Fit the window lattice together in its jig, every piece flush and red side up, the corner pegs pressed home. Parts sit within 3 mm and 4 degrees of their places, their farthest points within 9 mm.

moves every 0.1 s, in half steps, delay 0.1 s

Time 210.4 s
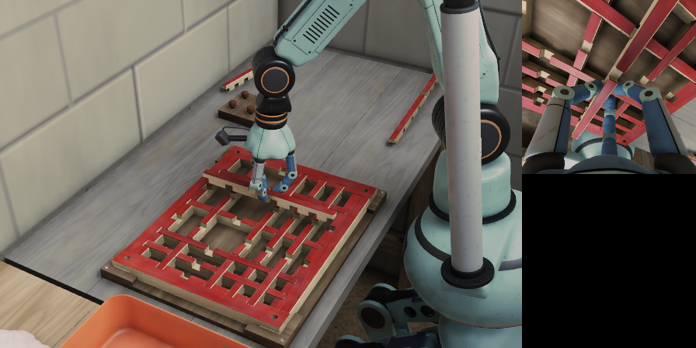C535 R503705525498600494549506587015t500481647i511508645m488508646e567581535

R499504502
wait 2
R500500500
R500504500
R500510500
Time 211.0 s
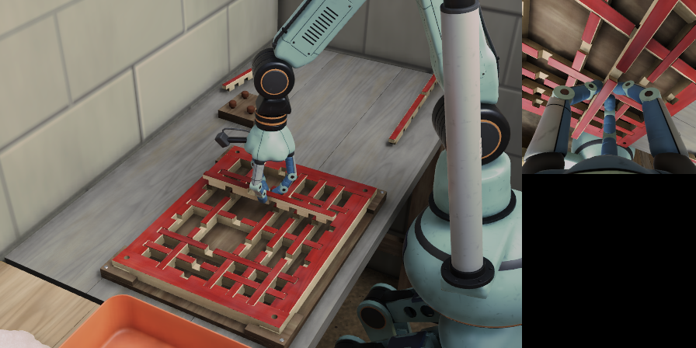C535 R503706525498600494550506587015t500481647i511508645m488508646e566582535

R499512502
R499512502500498500500
R500510500
R500508500
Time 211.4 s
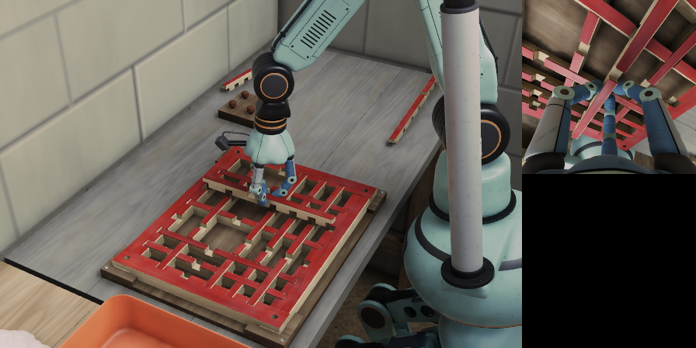C535 R503709525498600494549506587015t500481647i511508645m488508646e564582535

R500508500
R500510500
R500510500
hold
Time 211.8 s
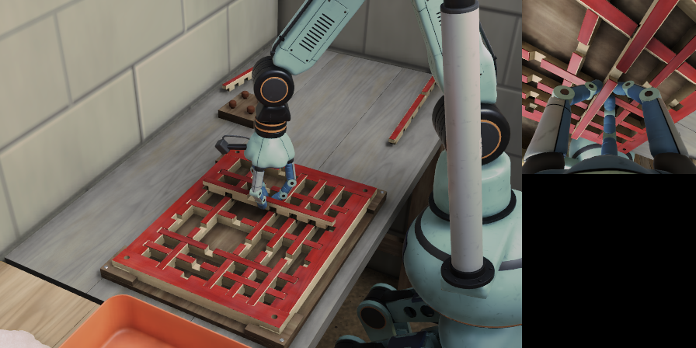C535 R503710525497600494549506587015t500481647i511508645m489508646e562583535

R500498500
hold
hold
Ri496496497m505495497
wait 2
Rt500504498i497497498m503497498
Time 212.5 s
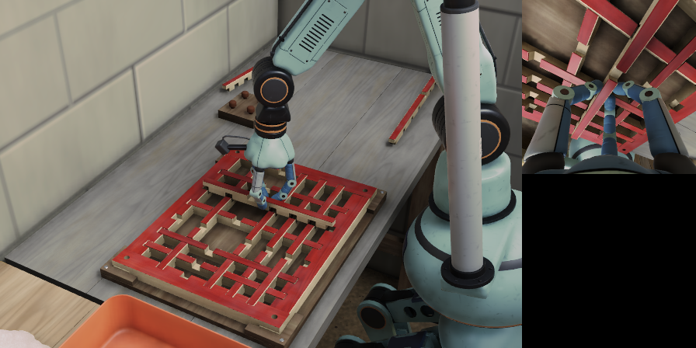C535 R503711525497600494549506587016t500481647i511509645m489509646e562583535

Rt500501500i499499500m501499500
Rt500498500i501501500m499501500
Rt500496500i503502500m497502500
Rt500495500i506503500m493503500
Rt500496500i508502501m492503500
Rt500499500m494502501
hold
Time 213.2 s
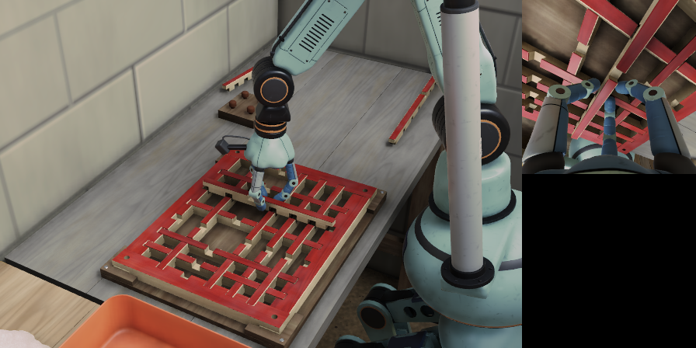C535 R503710525497600494549506587027t500476647i516511646m483511646e562583535

hold
R500496500
R500490500
R500484500
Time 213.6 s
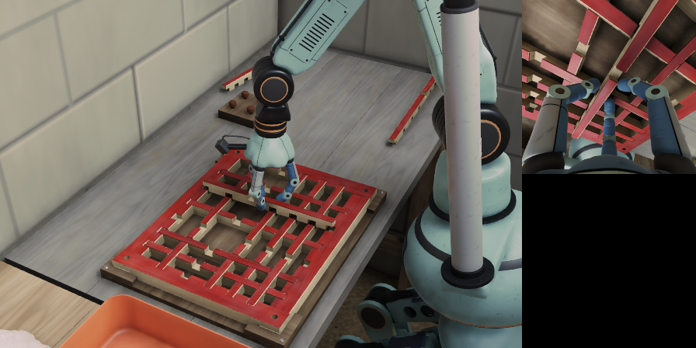C535 R503710525498600494549506587031t500476647i520512646m480512647e563583535

R499482497m499499500
R496482491503502499500
R492486486
R489492482503500499500
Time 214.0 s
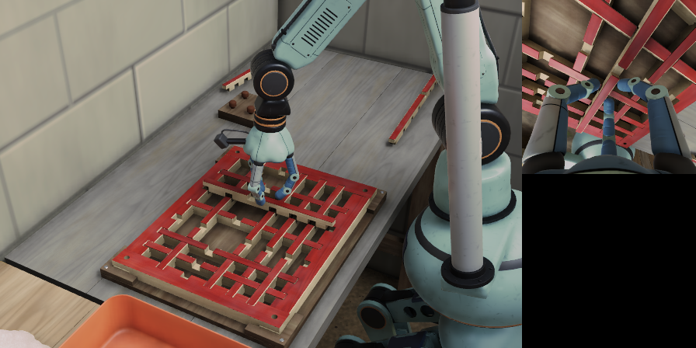C535 R502706524498600495550505587031t500476647i520512646m479512647e565582535

R491498483
R494502490
hold
R500502500
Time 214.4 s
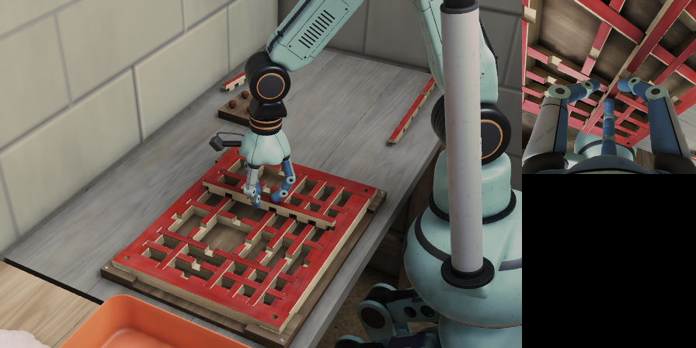C535 R501706521498600496549504587031t500476647i520512646m479511647e564582534

hold
hold
R500506500
R501512498
R501516498501500498500
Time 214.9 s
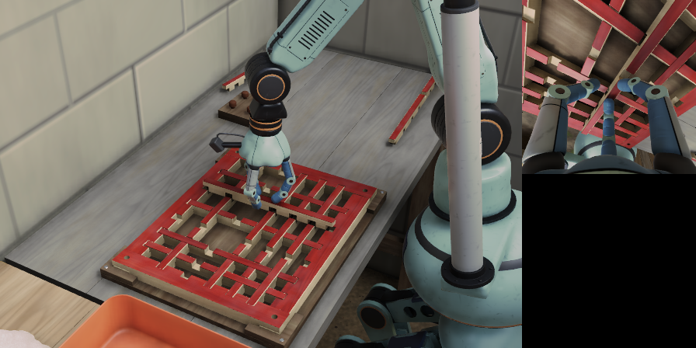C535 R501706521498600496549504587031t500476647i520512646m480511646e563582534

R500520500
R500522500i501500501m499501501
R500524500
R500520500
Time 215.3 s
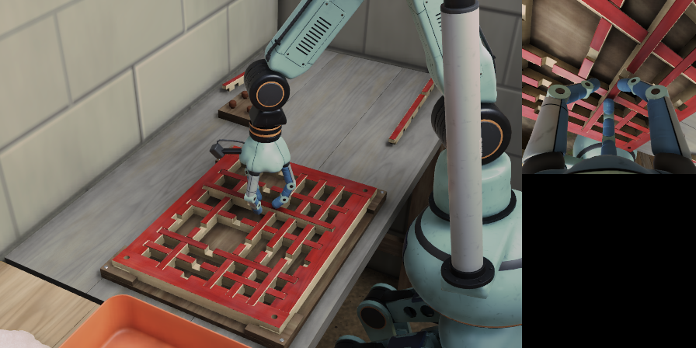C535 R501710521499600497549504587031t500476647i519511646m479512647e561583534

R500516500
R500514500
R498514499i502502501m500501501
hold
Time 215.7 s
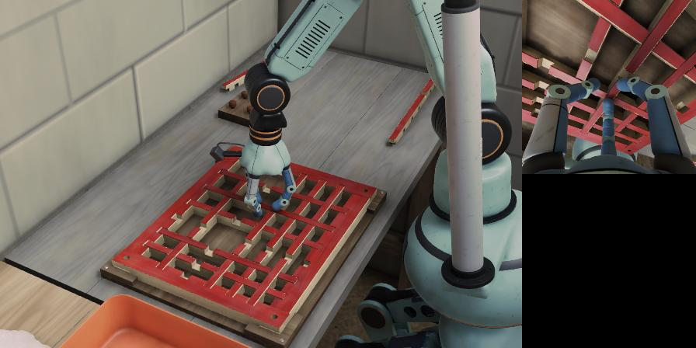C535 R501711521499600497550503587030t500476647i520510646m479511646e559584534

hold
R500504500i502503502m501502502
R502492501500500500500
R507470508500502500500i502503502
R515452518500506500500t500499500i501501500m499501500
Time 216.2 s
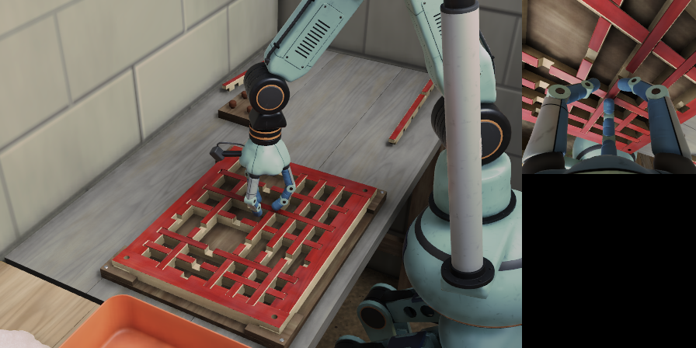C535 R501711521499600497550503587031t500476647i520512646m480511647e560584534

R537462544500516500500i500499500
R559480567500526500500i500499499m499500499
R571492581500532500500
R574498585503534499500
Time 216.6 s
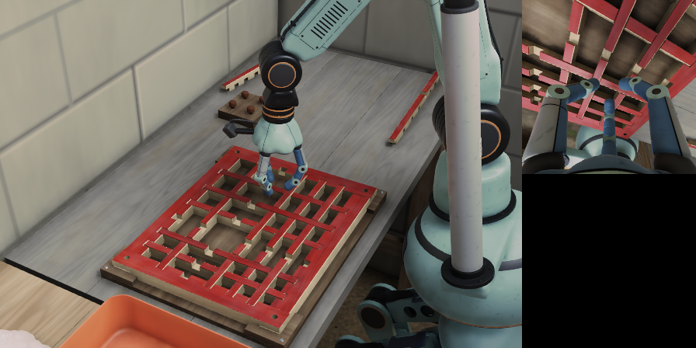C535 R509703530499600497559503581034t500475647i522513647m479513647e572580536

R574500585503534499500
R576500586501534498500
R576500586501534498500
R574502585504534497500
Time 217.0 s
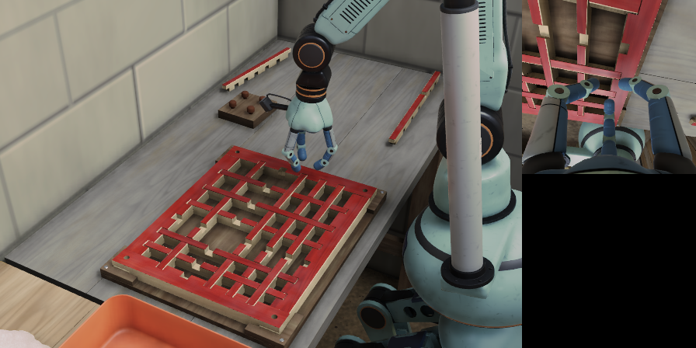C535 R525703548498600497578504563034t500475647i521512646m479513647e585577534

R576502586504534497500
R576500586502534497500
R576500586502534497500
R575500588502534497500
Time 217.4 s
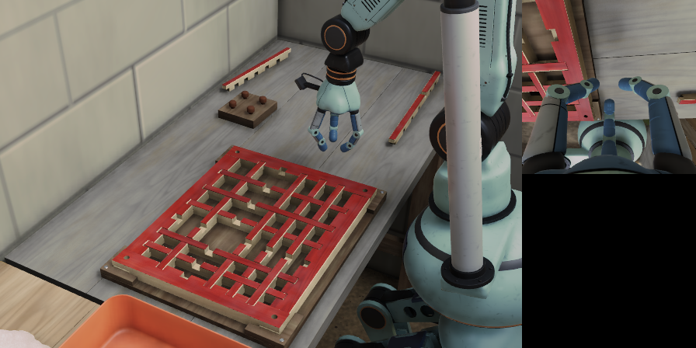C535 R542703566498600498591503541034t500475647i522512646m479513647e589576529

R575500588502534497500
R576500589504534497500
R577500587504534497500
R577500587501534498500
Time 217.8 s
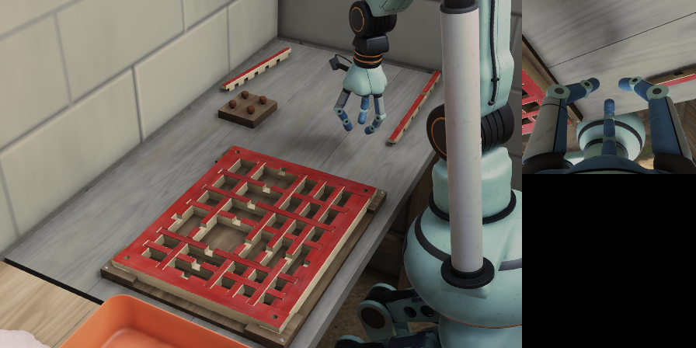C535 R558703584498600499599502517034t500475647i522512646m479513647e584577530

R576500586501534498500
R576502586502532497500
R576502586502532497500
R576500589502534497500
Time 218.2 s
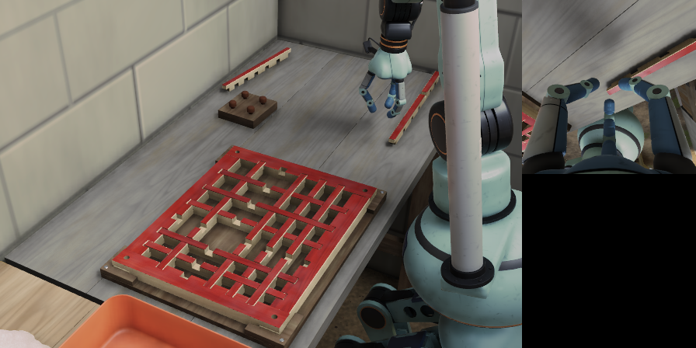C535 R574703602498600499600502492034t500475647i522512646m479513647e580579541

R576500589502534497500
R576502586499534497500
R570506580499532497500
R563514572501528498500
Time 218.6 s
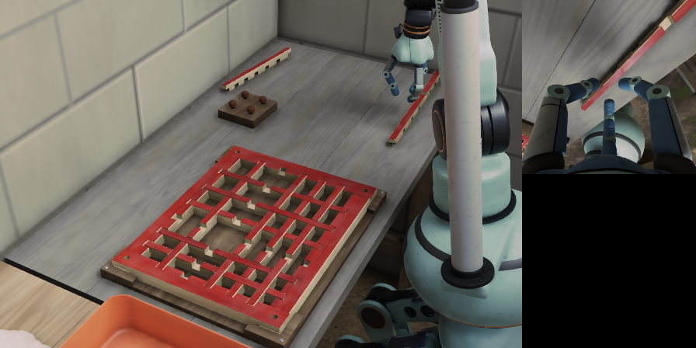C535 R591703620499600499594501467034t500475647i522512646m479513647e582582556

R543526549501520498500
R522536526501512498500
R507530508
R502516501
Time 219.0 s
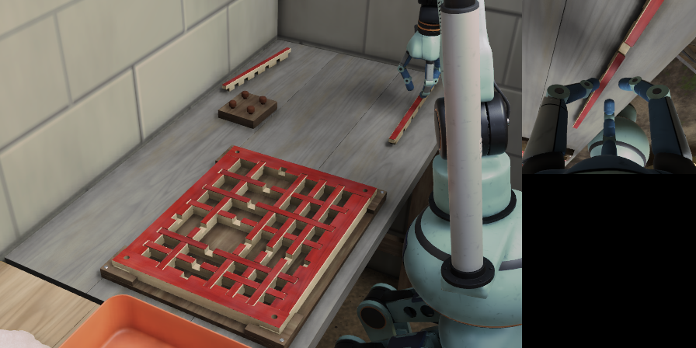C535 R600708631499600499588500452034t500475647i522512646m479513646e585587569

R500508500
hold
R498502499
hold
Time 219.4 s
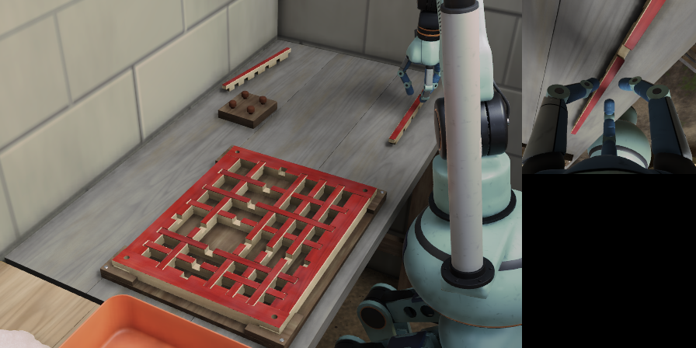C535 R601710631500600499588500452034t500475647i522512646m479513646e585588570

hold
hold
R500512500
R500524500
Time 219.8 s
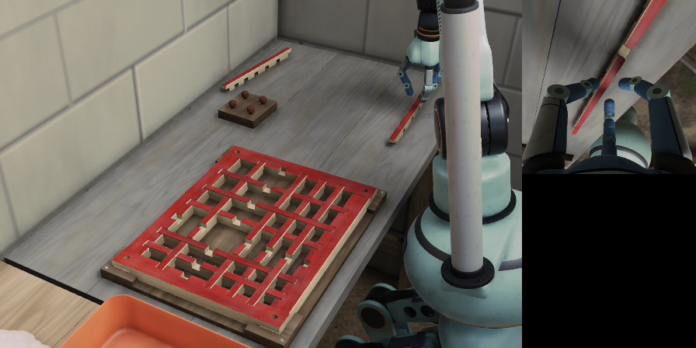C535 R600711631500600500588500452034t500475647i522512646m479513646e585588570

R499528502
R500526500
R500520500
R500516500
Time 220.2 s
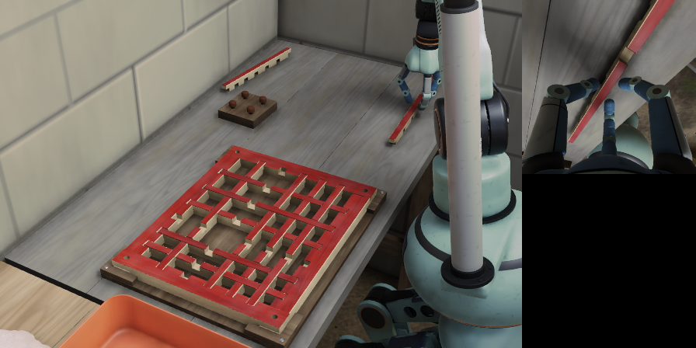C535 R600716631500600499588500452034t500475647i522512646m479513646e585590574

R500510500
hold
hold
hold
Rt500512500i490494500m510494500
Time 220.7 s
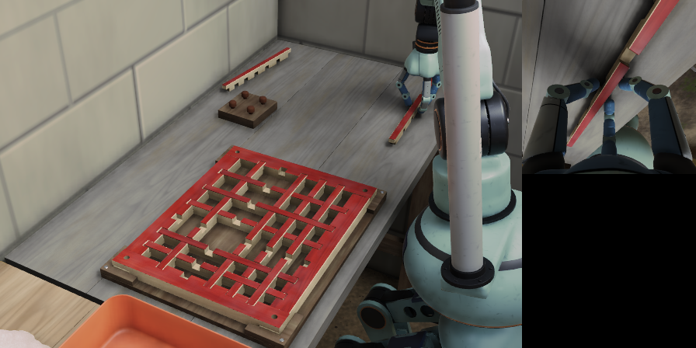C535 R600718631500600499588500452034t500475647i522512646m479513646e586590575

hold
Rt500504499i497498499m503498499
Rt500503497i496497497m504497497
Rt500506496i493495495m506495495
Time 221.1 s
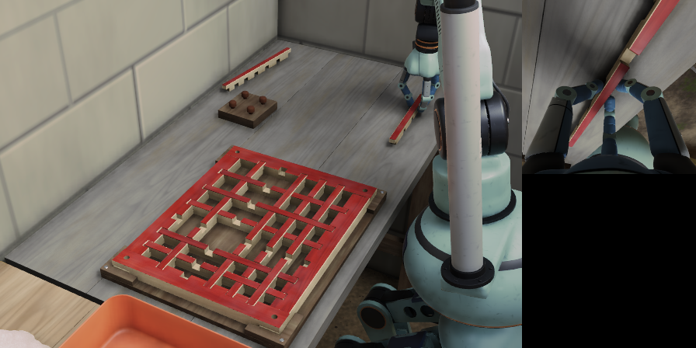C535 R600718631500600499588500452022t500481647i516510647m484510647e586590575

Ri494495497
Rt500507497
Rm504495498
hold
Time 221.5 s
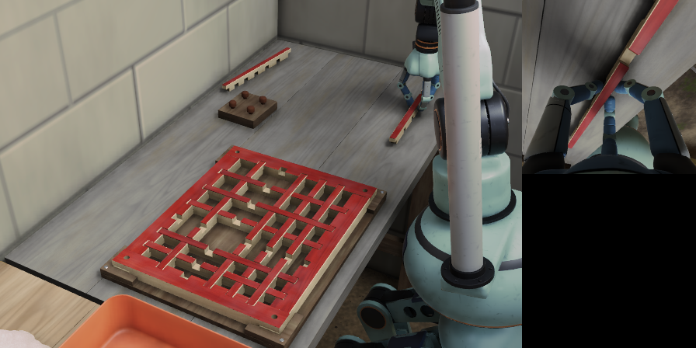C535 R600718631500600499588500452018t500482646i514509645m486509645e586590575

Ri496495498m503495499
hold
R500484500
R500458500i495496497m506496497
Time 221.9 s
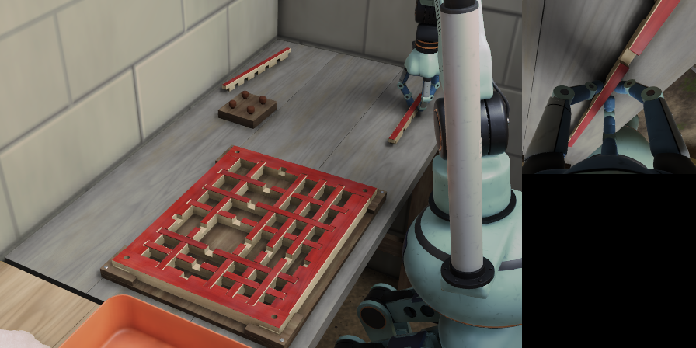C535 R600718631500600499588500452018t500482646i514509646m486509646e585590575

R492436493500496500500
R479422479500488500500
R468434466500478500500
R460464457500470500500
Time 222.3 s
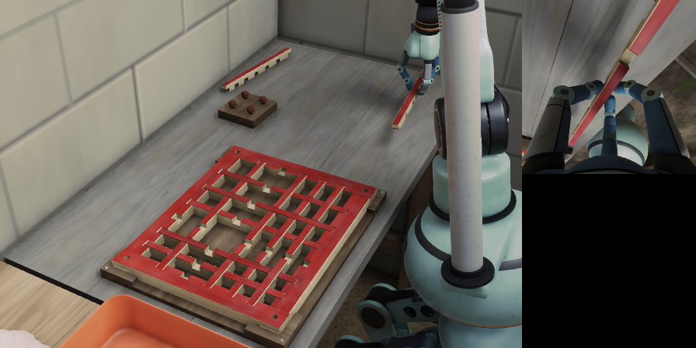C535 R597704628500600500591500458017t500482646i513509645m488509645e584585565

R455488454499464502500m503495498
R453498453499462502500
R454500451499462502500
R454500451499462502500
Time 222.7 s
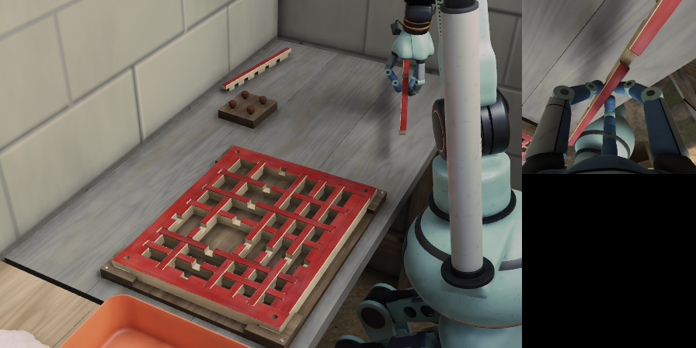C535 R589701620499600500598500480017t500482646i513509645m488509645e581581554

R454500451499464502500
R454500451499464502500
R454500451499462502500
R453500453499462502500
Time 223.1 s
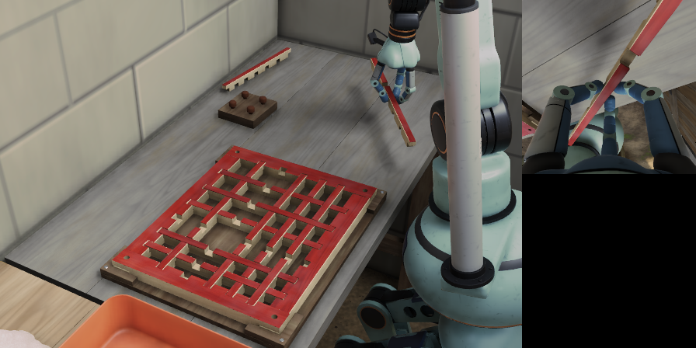C535 R579701609499600500600501508017t500482646i513509645m488509645e580579545

R453500453499462502500
R454500451499462502500i497495498
R454500451499462502500
R454500451498464503500
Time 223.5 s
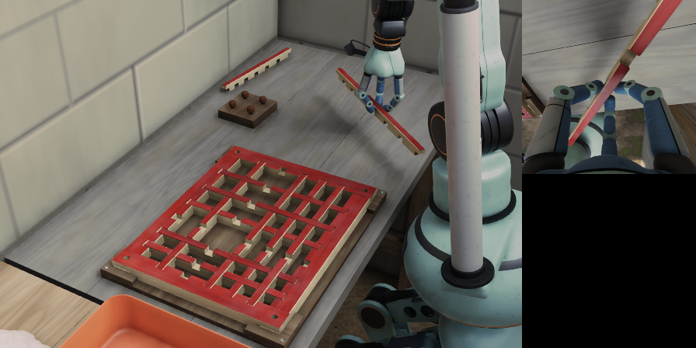C535 R568701599499600499593502536017t500482646i513509645m488509645e581578537

R454500451498464503500
R453498453499462502500i496496497m504496497
R453498453499462502500
R453500453497464501500
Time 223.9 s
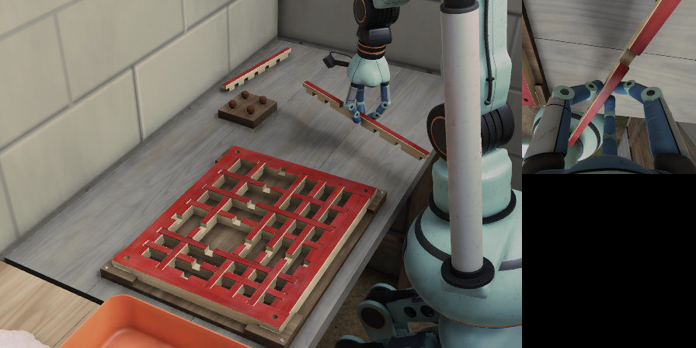C535 R557701587498600498577503564017t500482646i513509645m488509645e583577532

R454500451497462501500
R454500451499462502500
R454500451498462503500
R454500451496464503500
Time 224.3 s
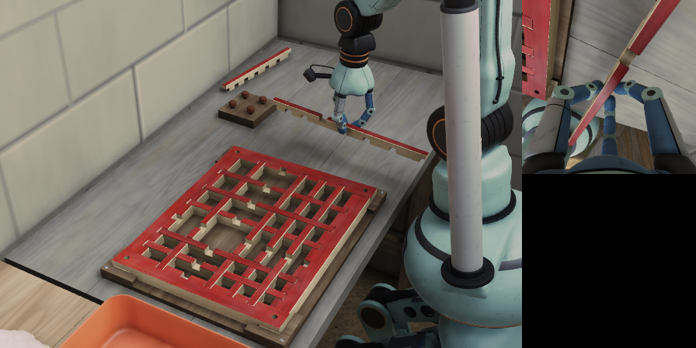C535 R548701578499600497559503581017t500482646i513509644m488509645e586577530

R454500451497464501500
R452500450497462501500
R453500453497462501500
R453500453499464502500
